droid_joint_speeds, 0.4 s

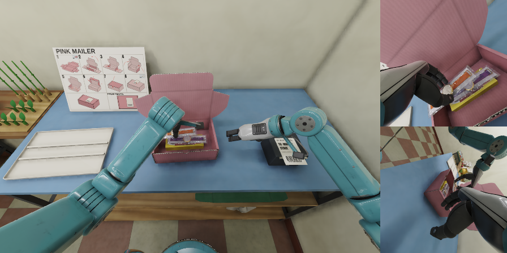R joints 28 37 -20 110 67 -71 -68, 493 -191 103, 44 3 -90, 1 100 4, 60, tips 15 9 124, 22 85 125, 4 84 126. L joints 39 2 -39 102 -5 -99 44, 526 56 107, 0 1 -100, -99 -13 0, 31, tips 15 -24 124, 21 -69 125, 4 -71 126. Torso joints 283. Base. Head 0 50. Camera 155 -1 574, 64 0 -76, 0 -100 0

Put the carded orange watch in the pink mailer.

[0.00, 0.00, 0.00, 0.00, 0.00, 0.00, 0.00, 0.37, 0.000, 0.000, 0.000, 0.000, 0.000, 0.000, 0.000, 0.000, 0.000, -0.03, -0.03, -0.14, -0.39, -0.01, 0.41, 0.10, 0.83, 0.000, 0.000, 0.000, 0.000, 0.000, 0.000, 0.000, 0.000, 0.000, 0.001, 0.000, 0.000, 0.000, 0.00, 0.00]
